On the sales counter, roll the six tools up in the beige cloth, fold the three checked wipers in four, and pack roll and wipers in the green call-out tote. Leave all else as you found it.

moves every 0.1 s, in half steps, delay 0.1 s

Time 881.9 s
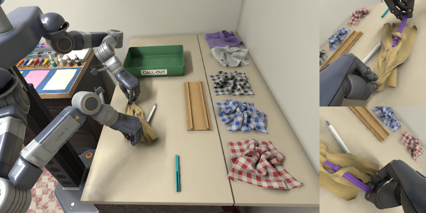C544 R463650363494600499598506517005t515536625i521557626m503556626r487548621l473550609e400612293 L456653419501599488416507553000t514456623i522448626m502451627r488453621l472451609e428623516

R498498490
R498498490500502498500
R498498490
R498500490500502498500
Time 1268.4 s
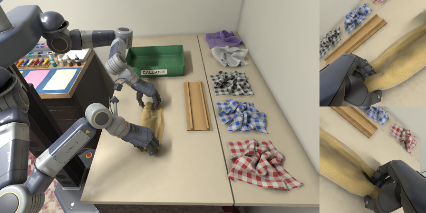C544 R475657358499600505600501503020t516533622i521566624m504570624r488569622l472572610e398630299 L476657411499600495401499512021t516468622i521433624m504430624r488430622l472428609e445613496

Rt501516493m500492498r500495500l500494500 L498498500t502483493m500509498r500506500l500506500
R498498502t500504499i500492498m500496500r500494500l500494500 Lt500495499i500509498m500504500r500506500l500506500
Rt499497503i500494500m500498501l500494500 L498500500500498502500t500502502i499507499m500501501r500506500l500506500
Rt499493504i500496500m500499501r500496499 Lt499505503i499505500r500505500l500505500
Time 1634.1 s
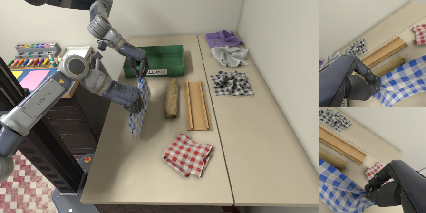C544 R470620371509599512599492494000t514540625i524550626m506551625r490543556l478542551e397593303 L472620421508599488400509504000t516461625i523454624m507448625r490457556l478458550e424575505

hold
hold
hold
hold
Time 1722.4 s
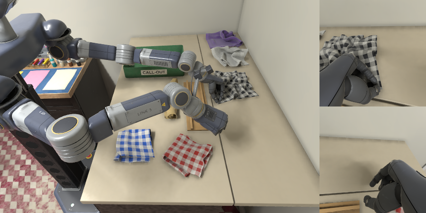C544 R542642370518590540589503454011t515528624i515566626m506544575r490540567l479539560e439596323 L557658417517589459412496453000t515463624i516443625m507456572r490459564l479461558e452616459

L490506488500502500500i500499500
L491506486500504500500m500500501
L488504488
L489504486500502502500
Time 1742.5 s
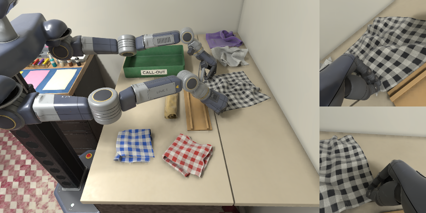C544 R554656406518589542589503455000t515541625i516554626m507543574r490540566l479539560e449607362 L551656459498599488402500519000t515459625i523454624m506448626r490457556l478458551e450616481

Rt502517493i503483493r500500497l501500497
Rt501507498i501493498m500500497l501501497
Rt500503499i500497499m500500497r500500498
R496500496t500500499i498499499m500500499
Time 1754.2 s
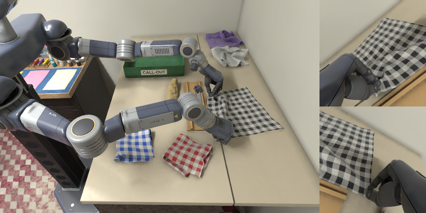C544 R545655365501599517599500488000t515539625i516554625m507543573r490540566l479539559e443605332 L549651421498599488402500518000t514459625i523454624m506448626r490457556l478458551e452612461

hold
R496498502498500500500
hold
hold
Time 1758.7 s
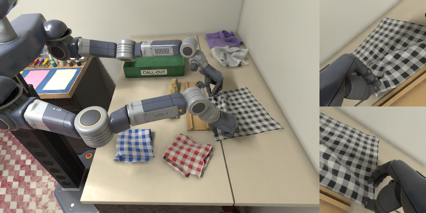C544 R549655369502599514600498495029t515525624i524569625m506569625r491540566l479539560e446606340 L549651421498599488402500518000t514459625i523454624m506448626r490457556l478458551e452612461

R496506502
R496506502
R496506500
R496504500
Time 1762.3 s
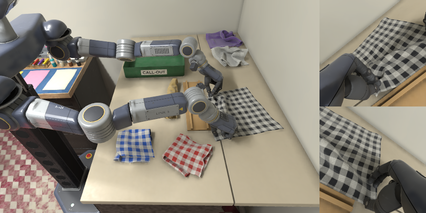C544 R550657370501600509600500495029t514525624i524569625m506568625r491540566l479539560e447606344 L549651421498599488402500518000t514459625i523454624m506448626r490457556l478458551e452612461

R494508500t501500500m500504502
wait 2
Rt500505500i500496500m501496501
hold
Rt500505500i500496500m500495500
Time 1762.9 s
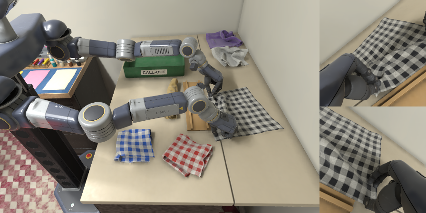C544 R550657370501600508600500495028t515525624i524568625m506568625r491540566l479539560e447606345 L549651421498599488402500518000t514459625i523454624m506448626r490457556l478458551e452612461

R494506500t500505500i500496500m500495500
Ri500496500m500496500
Rt500504500i500496500m500496501
R494508502t500505500i500495500m500496501
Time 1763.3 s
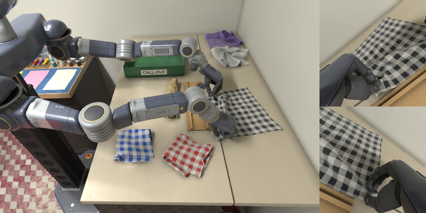C544 R550657370500600508600500495014t515532624i524562625m507560625r491540566l479539560e447606345 L549651421498599488402500518000t514459625i523454624m506448626r490457556l478458551e452612461

Ri500495500m500496501
Rt500505500i500495500m500496501
R496506500t500505500i500495500m500496501
Rt500505500i500495500m500496500
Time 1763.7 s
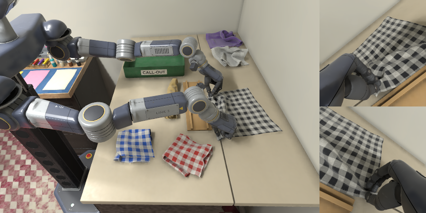C544 R550657370500600508600500495004t515536625i524556625m506554625r491540566l479539560e447606345 L549651421498599488402500518000t514459625i523454624m506448626r490457556l478458551e452612461

R494508500t500505500i500495500m500496500
R494508500t500506500i500495500m500495501
Rt500507499i500494499m500495500
Rt500507498i499497499m500498499
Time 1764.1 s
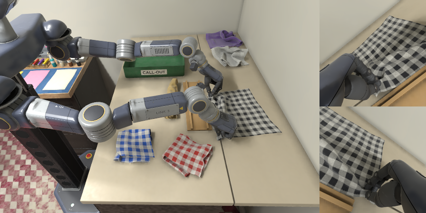C544 R550657370500600508600500495000t515538625i524552626m507551626r491540566l479539560e447606345 L549651421498599488402500518000t514459625i523454624m506448626r490457556l478458551e452612461

R494508500t501515495i498494498m499495497r500500498l500500498
Rt501522492i497492496m499492495r500500497l500500497
Rt502524491i497491496m499490495l501500497
Rr500500497l501500497
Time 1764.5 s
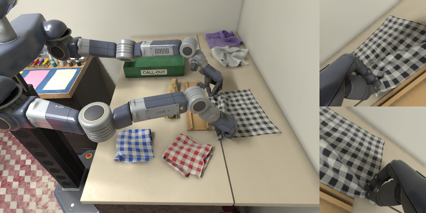C544 R550657370500600508600500495000t515539626i524550626m506550626r491540565l479539558e447606345 L549651421498599488402500518000t514459625i523454624m506448626r490457556l478458551e452612461

Rr500500497
Rl500500497
Rr499500497
R496508502l500500498
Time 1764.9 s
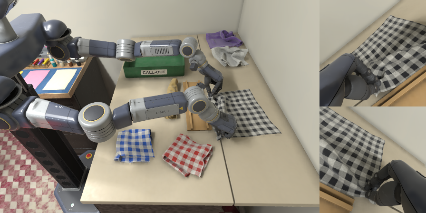C544 R549657370500600508600500495000t515539626i524550625m508550626r491540560l479539554e447606345 L549651421498599488402500518000t514459625i523454624m506448626r490457556l478458551e452612461

Rr500501497l500501498
hold
Rr500501498l500501498
Rr499501498l500501499
Rl500501499
Rr500501499l500501499
Rr500502499l500501499
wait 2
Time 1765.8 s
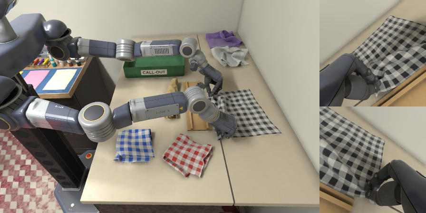C544 R550657370500600508600500495000t515539626i524550625m508550625r490543556l478542551e447606345 L549651421498599488402500518000t514459625i523454624m506448626r490457556l478458551e452612461

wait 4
R496506500
hold
hold
hold
R496502500500498500500
R494498500 L498498502
R494494500502498500500 L498496502
R494488498 L496494502500498500500
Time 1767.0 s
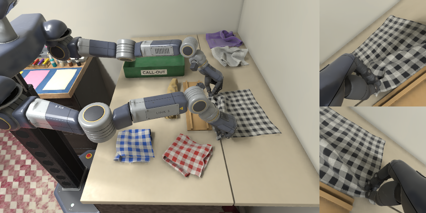C544 R549657370500600508600501496000t516539626i524550625m508550626r490543556l478542551e447606344 L550651421498599488402500518000t514459625i523454624m506448626r490457556l478458551e452612461

R494484498502500500500 L494494504
R494482498502500500500 L496492504
R494484500502498498500 L496494504500498500500
R492486498 L496494502
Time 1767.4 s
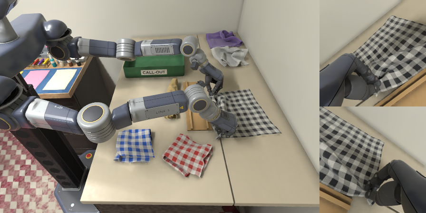C544 R549654369500600510600500497000t516540626i524550625m508550626r490543556l478542551e447605343 L550650422498599488401500517000t514459625i523454624m506448626r490457556l478458551e452611461

R492486498502498500500 L496494504
R494486500 L496492504
R494486500502498500500 L496494506500498500500
R494486500 L496496504
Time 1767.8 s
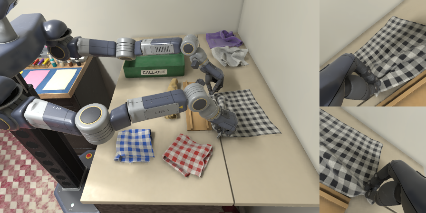C544 R549651369500599511600501499000t516540626i524550625m508550626r490543556l478542551e446604341 L550649422498599488401500516000t514459625i523454624m506448626r490457556l478458551e453610460

R494486498502500500500 L496496502
R494488498
hold
R496496502
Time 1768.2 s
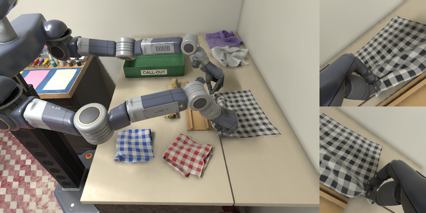C544 R548649368500599512600501499000t516540626i524550625m508550626r490543556l478542551e446603341 L550648422498599488401499516000t514459625i523454624m506448626r490457556l478458551e453609460

R496498502
hold
hold
R494496500 L494496502
R496490500e502492506 L494490502e498492498
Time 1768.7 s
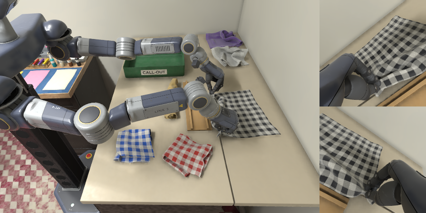C544 R548649369499599512600501499000t516540626i524550625m508550626r490543556l478542551e446603341 L550648423498599488401499516000t514459625i523454624m506448626r490457556l478458551e453609460

R496482500e502482506 L494480502e498482498
R496472502e504476506 L494472502e498472496
R494464502e504470506 L494466502e498464494
R494460502500498500500e502466508 L494460502e498458492
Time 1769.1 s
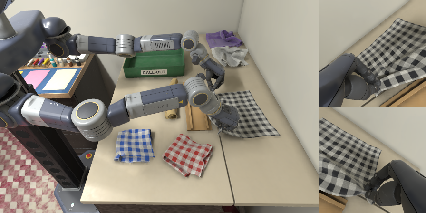C544 R549644369500599512600500499000t516540626i524550625m508550626r490543556l478542551e446599341 L550644423498599488401500516000t514459625i523454624m506448626r490457556l478458551e453606460

R496454500e504462508 L494454500e498456492
R496454500e504462510 L494454500e498456494
R496462502e502468510 L494462502e498462494
R496466502e502470508 L494466502e500464494
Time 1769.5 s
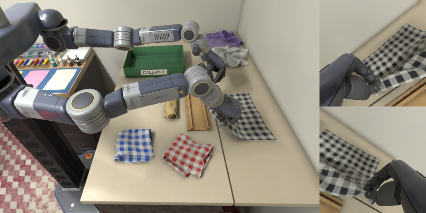C544 R548635368500599512600500499000t516540626i524550626m508550626r490543556l478542551e446591341 L550634423498599488401500516000t514459625i523454624m506448626r490457556l478458551e453597460

R496468502e502472508 L494468502e500466494
R496470500e504472506 L496470502e498468494
R494468500e502472508 L494470502e498466494
R494464500e504470506 L494466502e498464494
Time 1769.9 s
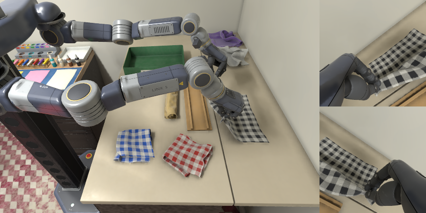C544 R549627368500599512600500499000t516540626i524550625m508550626r490543556l478542551e446582341 L550626423498599488401500516000t514459625i523454624m506448626r490457556l478458551e453589460

R494468502e504468506 L494466502e498464494
R496464502e504466508 L494462500e498460494
R496460502e504466510 L494460502e498458494
R496460502e502464510 L494460502e498458494
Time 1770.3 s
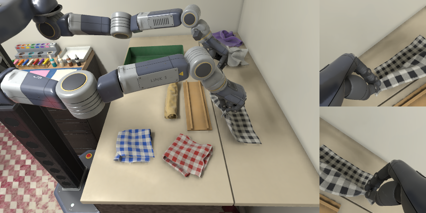C544 R549619369500599512600500499000t516540626i524550625m508550626r490543556l478542551e446574341 L550618423498599488401500516000t514459625i523454624m506448626r490457556l478458551e453581460

R494462500e504464508 L494462502e498460494
R494464500e502470508 L494466502e498462494
R494464500e504470508 L494464500e498462494
R496474500e502476510 L494472502e498470494
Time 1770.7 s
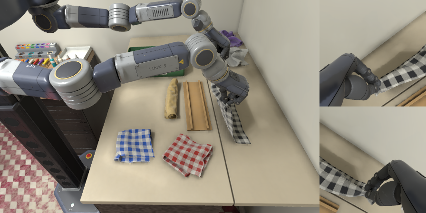C544 R548611369499599512600501500000t516540626i524550625m508550626r490543556l478542551e446566341 L550610423498599488401500516000t514459625i523454624m506448626r490457556l478458551e453573460

R496474500e504478510 L494476502e498472492
R494470502e504474508 L494474502e498470494
R494472502e504476508 L494472502e498470494
R494472502e504478508 L494472502e498472494
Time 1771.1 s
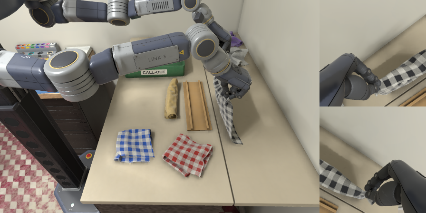C544 R548606369500599512600501499000t516540626i524550625m508550626r490543556l478542551e446562341 L551606423498599488401500516000t514459625i523454624m506448626r490457556l478458551e453569460

R494478502e504480508 L494478502e498474494
R496476500e504480510 L492476502e498474496
R496470500e504474510 L492470502e498468494
R494460502e504464508 L494460502e498458492
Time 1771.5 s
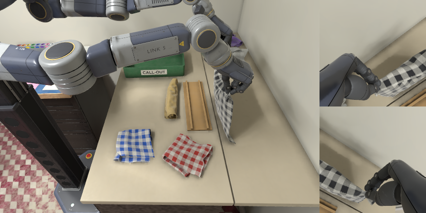C544 R549601368500599512600501499000t516540626i524550625m508550626r490543556l478542551e446557341 L550600423498599488401500516000t514459625i523454624m506448626r490457556l478458551e453563461

R494460502e504464508 L494460500e498458492
R494466500e504468510 L494464500e498462492
R494474502e504478510 L494474502e498472492
R496478502e504484510 L494480502e498478494
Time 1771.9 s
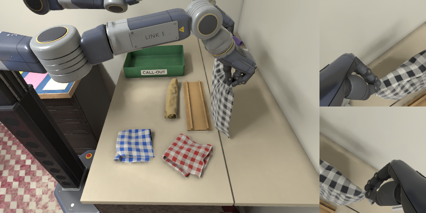C544 R548593368500599512600500499000t516540626i524550625m508550626r490543556l478542551e446547341 L551592423498599488401500516000t514459625i523454624m506448626r490457556l478458551e453554460

R496480502e504482508 L494482502e498478494
R494474500e504478508 L494474502e498472494
R494476500e504482510 L492476502e498474494
R494474500e504480510 L492474502e498474494
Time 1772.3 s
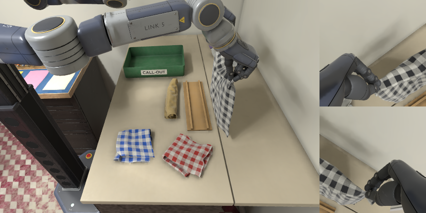C544 R549588368500599512600501499000t516540626i524550625m508550626r490543556l478542551e446543341 L551587423498599488401500516000t514459625i523454624m506448626r490457556l478458551e453550460

R494476502e504480510 L492476502e498474492
R494470502e504474508 L494470502e498468492
R494472502e504474508 L494472502e498468492
R496476500e504478508 L494476502e498470494
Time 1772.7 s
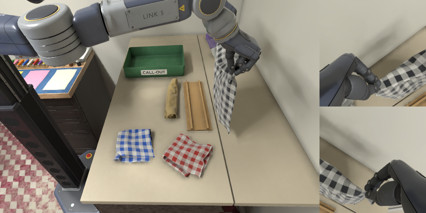C544 R549582369500599512600500499000t516540626i524550625m508550626r490543556l478542551e446537341 L551581423498599488401500516000t514459625i523454624m506448626r490457556l478458551e453544460

R494484500e504480508 L492484502e498474496
R494490502
hold
hold
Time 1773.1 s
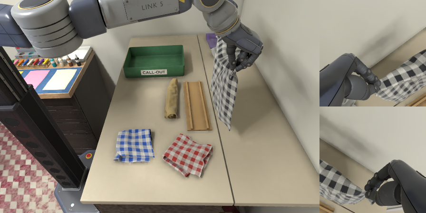C544 R548580368499599512600501499000t516540626i524550625m508550626r490543556l478542551e446534340 L550580423498599488401499516000t514459625i523454624m506448626r490457556l478458551e453541461

hold
hold
hold
R490498502 L490496504
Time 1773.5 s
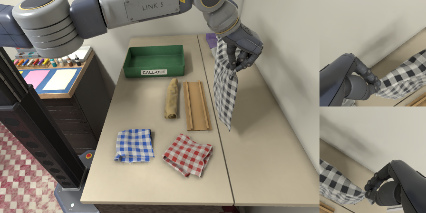C544 R549580369499599512600501499000t516540626i524550625m508550626r490543556l478542551e446534341 L551580423498599488401499516000t514459625i523454624m506448626r490457556l478458551e453541461

R488498504 L486498505
R484498505 L482498507
R482498507 L480498509
R478496509 L478498511
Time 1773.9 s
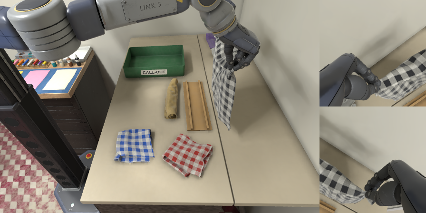C544 R547580369500599512600500499000t516540626i524550625m508550626r490543556l478542551e446534338 L549579424498599488401500516000t514459625i523454624m506448626r490457556l478458551e453544464

R471496513500498500500 L473498513
R467496513 L465498515
R463498515500498500500 L461498517
R459498516 L461498519500502500500
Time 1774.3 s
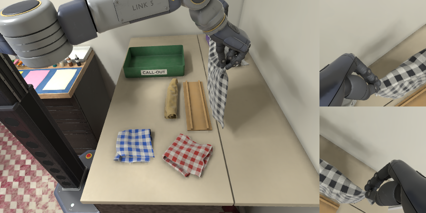C544 R541580372500599512600500500000t516540626i524550625m508550626r490543556l478542551e443534332 L543580426498599488401500515000t514459625i523454624m506448626r490457556l478458551e451550472

R457496518500498500500 L459498518
R457496518500496500500 L457498520
R457498518 L457498520498502500500
R457498518502498500500 L459500520
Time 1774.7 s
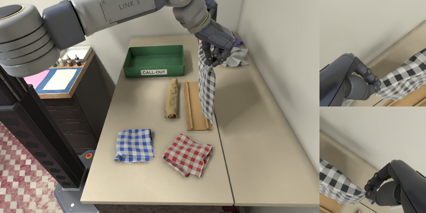C544 R531580376500599512600500502000t515540626i524550625m508550626r490543556l478542551e439533324 L533579431499599488401501517000t514459625i523454624m506448626r490457556l478458551e447559483

R457496518e489494482 L459500520
R457496518500496500500e491488486 L459498518
R459498516 L459498516500502500500
R459498516 L459500518
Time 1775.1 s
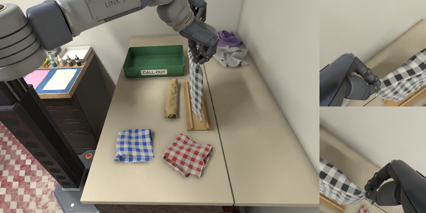C544 R523580380500599512600499504000t515540626i524550626m508550626r490543556l478542551e437531320 L526580435499599487401501517000t514459625i523454624m506448626r490457556l478458551e444562488

R459498514500498500500 L461498519
R461498515500496500500 L461500515e485508521
R461498515 L461500513500502502500
R461500515500498500500 L463500515
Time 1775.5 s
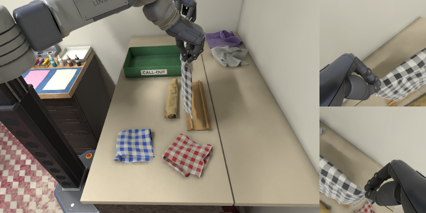C544 R515579383500599512600499506000t515540626i524550626m508550626r490543556l478542551e435531317 L518580438499599487402501518000t514459625i523454624m506448626r490457556l478458551e440567494

R463500513 L463500515502502500500
R466500511500498502500 L463498513
R465500513500496502500 L466500511500502500500
R463500513500496500500 L466500511
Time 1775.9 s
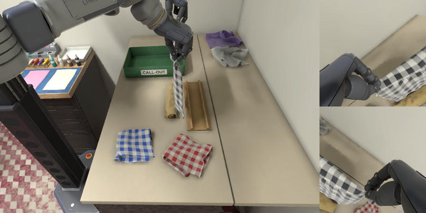C544 R508580386499599512600500507000t515540626i524550626m508550626r490543556l478542551e433530314 L510580441499599488402501519000t514459625i523454624m506448626r490457556l478458551e436570498

R464500511e494494494 L464500511
R466500511500498500500e494492494 L463500513
R465500513e496494496 L465500513500502502500
R464500511500498500500 L465500513
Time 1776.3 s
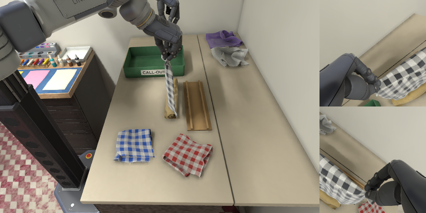C544 R499580389499599512600499509000t515540626i524550626m508550626r490543556l478542551e431529312 L502580444498599488402501520000t514459625i523454624m506448626r490457556l478458551e431574501

R466500511500496500500 L466502511500502500500
R468500511 L468502511
R470502509500498502500 L472500509
R474500507 L474498507
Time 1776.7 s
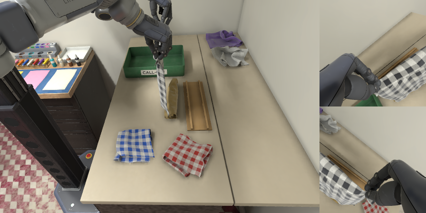C544 R493581391499599512599499511000t515540626i524550626m508550626r490543556l478542551e430529311 L496581446498599488402501521000t514459625i523454624m506448626r490457556l478458551e428577503

R478500507500498500500 L478500507
R482500505 L482500505
R484500503 L484500503500502500500
R488498504 L488498504
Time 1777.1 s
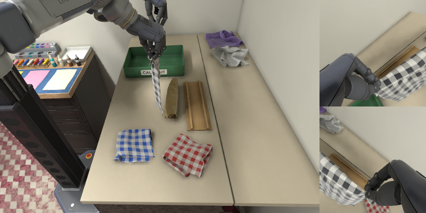C544 R489581392499599512599500512000t515540626i524550626m508550626r490543556l478542551e430529310 L491581448498599488402501521000t514459625i523454624m506448626r490457556l478458551e425579504

R490498502 L492498504
hold
hold
hold
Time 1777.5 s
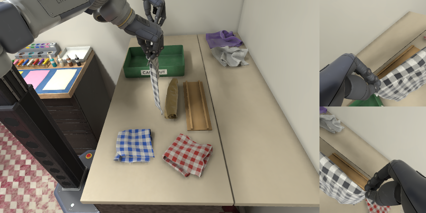C544 R488581392499599512599500512000t515540626i524550626m508550626r490543556l478542551e429529310 L490581448498599488402501522000t514459625i523454624m506448626r490457556l478458551e424580505

hold
hold
R500500500 L498498498
hold
hold
